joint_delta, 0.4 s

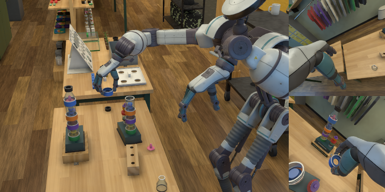R joints 93 61 -62 114 53 -78 53, 739 -293 276, 0 0 -100, 100 -6 0, 50, tips 22 21 153, 34 91 155, 9 92 155. L joints 102 75 -44 110 77 -89 30, 662 458 503, 1 0 -100, -100 0 -1, 119, tips 22 14 152, 30 -130 154, 6 -130 154. Torso joints 450. Base. Camera 1311 1374 1123, -38 -81 -45, -90 43 -1

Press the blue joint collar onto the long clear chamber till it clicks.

R544466508574532419541486t500513498i499494499m500494498 L499500499500500501500500 B500500500
